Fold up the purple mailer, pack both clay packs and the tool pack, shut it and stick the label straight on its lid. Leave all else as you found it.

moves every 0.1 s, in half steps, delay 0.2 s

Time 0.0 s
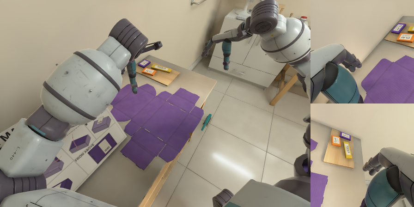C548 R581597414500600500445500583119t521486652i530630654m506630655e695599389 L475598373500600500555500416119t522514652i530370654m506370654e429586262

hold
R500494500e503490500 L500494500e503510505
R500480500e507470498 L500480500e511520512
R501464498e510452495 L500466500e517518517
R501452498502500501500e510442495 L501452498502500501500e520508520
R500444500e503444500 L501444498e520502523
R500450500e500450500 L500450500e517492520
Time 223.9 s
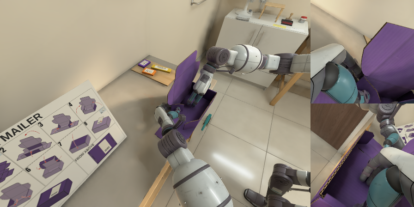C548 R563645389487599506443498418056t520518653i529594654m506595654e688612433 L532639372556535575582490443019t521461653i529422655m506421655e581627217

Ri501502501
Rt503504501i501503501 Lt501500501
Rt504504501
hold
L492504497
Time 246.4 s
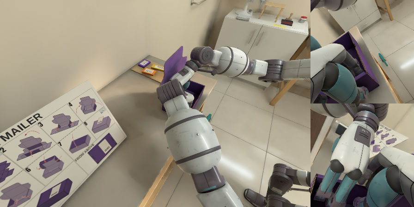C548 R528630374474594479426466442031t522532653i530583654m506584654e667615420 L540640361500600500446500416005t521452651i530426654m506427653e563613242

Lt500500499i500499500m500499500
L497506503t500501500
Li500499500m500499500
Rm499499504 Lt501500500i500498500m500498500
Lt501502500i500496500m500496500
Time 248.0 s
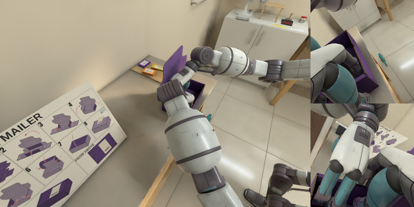C548 R528630374474594478426466442032t521532653i530583654m506586655e667616420 L541640361500600500445500416027t521466653i530419654m506418654e563614242

R496506502 L495504502
R497486499m500495501
R502468505t500499500i500501500m500498500
R524456533506496495500m500501499
R550460561510492493500m500504499
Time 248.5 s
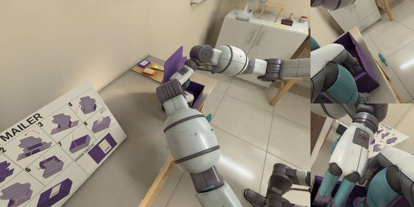C548 R528629375476595479425468442030t521532653i530583654m506582656e666614420 L540640362500600500445500416027t521466653i530419654m506418654e563613242

R564472576509490491500m500504499
R566480577509490491500e544466548 L501498502t500503500i500497500m500497500
R568486577509492491500 L499476503500496500500t500506500i500493500m500494500
R570488576508492490500i500501500m500501500 L499450503500494500500t500509500i500490500m500491500
R574490574507492490500 L501438502500494500500t500510500i500489500m500489500
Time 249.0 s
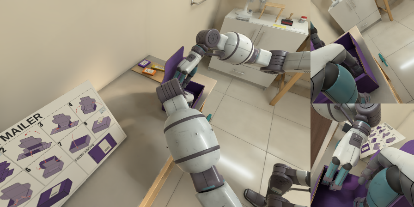C548 R541620390483597485428477435032t521531653i530584654m506584655e672606430 L540640362500600500445500416028t521466653i530418654m506418654e563613242

R574494574507492490500 L504440505500496500500t500508500
R575502573507494490500 L507452515501496502500
R576508571505496491500 L512466527502494504500
R576512571506496493500e566484529 L519482542502490505500
R572512566504498494500t500499500m500501500 L526494552504488509500t500502500i500499500m500499500
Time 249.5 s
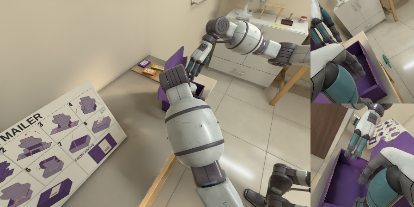C548 R560618410491599492431487429033t521531653i530585654m506585655e687601440 L541625363499600501450500414053t521479653i530405654m506405654e560609244

R541506552495508494500 L528500557506488508500t500505500i500495500m500495500
R509502533486522493500 L528500557506486508500t500507500i500493500m500493500
R487500526481528493500 L527502558507486510500
R484500523480530494500 L526502552507488510500
R486500522480532494500 L518500534
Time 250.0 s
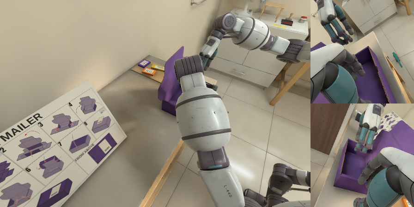C548 R574619425495599489426489434034t521531653i530585654m506586655e700599445 L547622377492600504459501409062t521483653i530401655m506400654e561610252

R488500523480532496500t500499500i500501500
R487498524481530498500 L500500500
R486498522481530498500
R488500521480530496500
R488500523480532496500
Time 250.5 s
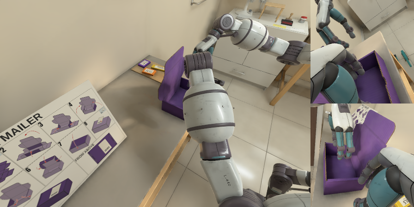C548 R570619431495596472410484460035t521530653i530586655m506586655e701601444 L550623385488599506464501407068t521486653i530398654m506398654e562612257

R488500523480532496500
R488500521480530496500i500501500m500501500e513502500
R488500521481530498500
R488500521481532498500
R488500521480532496500
